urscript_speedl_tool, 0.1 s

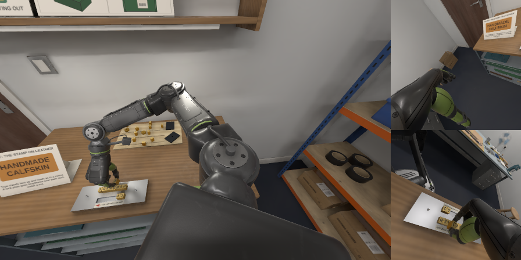R -331 514 254, 0 99 13, -7 13 -99, 6, tips 15 31 124, 16 59 126, 6 45 62, -10 42 56, -22 42 51. L -429 212 -302, 0 100 0, 94 0 -34, 96, tips 15 12 123, 21 -106 124, 4 -106 125, -13 -107 122, -28 -104 102. Base. Head -70 42. Camera 596, 0 67 74, 100 0 0

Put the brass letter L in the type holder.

speedl(in_tool([-0.016, 0.158, 0.022, 0.10, -0.08, -0.67]), a=5) # right
rq_move(255) # right
set_thumb([0.000, 0.000, 0.000]) # right
set_index([0.000, 0.000, 0.000]) # right
set_middle([0.000, 0.000, 0.000]) # right
set_ring([0.000, 0.000, 0.000]) # right
set_little([0.000, 0.000, 0.000]) # right
speedl(in_tool([-0.004, 0.002, 0.001, 0.00, 0.00, 0.00]), a=5) # left
rq_move(0) # left
set_thumb([0.000, 0.000, 0.000]) # left
set_index([0.000, 0.000, 0.000]) # left
set_middle([0.000, 0.000, 0.000]) # left
set_ring([0.000, 0.000, 0.000]) # left
set_little([0.000, 0.000, 0.000]) # left
set_base([0.000, 0.000, 0.00])
set_head([0.00, 0.00])
